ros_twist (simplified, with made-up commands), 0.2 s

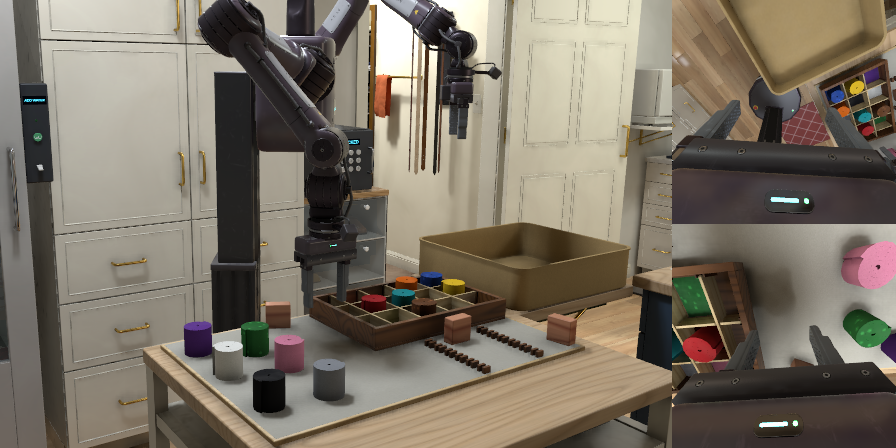R 116 -538 100, -1 1 -100, -84 -55 0, 64. L 441 -55 373, 0 0 -100, 0 -100 0, 110. Base. Camera 108 -1868 523, 2 98 -21, 100 -2 1

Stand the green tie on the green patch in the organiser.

right_twist: {linear: {x: -0.213, y: -0.104, z: 0.000}, angular: {x: 0.00, y: 0.00, z: 0.00}}
right_gripper: {position: 0.064}
left_twist: {linear: {x: 0.000, y: 0.000, z: 0.000}, angular: {x: 0.00, y: 0.00, z: 0.00}}
left_gripper: {position: 0.110}
cmd_vel: {linear: {x: 0.000, y: 0.000}, angular: {z: 0.00}}
